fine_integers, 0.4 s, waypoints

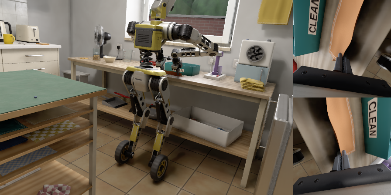R 343 -75 811, 53 1 -85, 85 2 53, 2. L 340 80 812, 53 1 -85, -85 -9 -53, 2. Base. Camera -1403 -869 1121, 81 51 -28, 55 -83 8
34288,-7462,81140,18898,19240,5513,224,33999,7966,81168,-19938,18243,-5585,243,0,0,0

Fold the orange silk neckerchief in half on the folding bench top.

32807,-7450,80364,19093,19419,5288,32,32439,8014,80345,-20137,18415,-5332,502,2,2,0
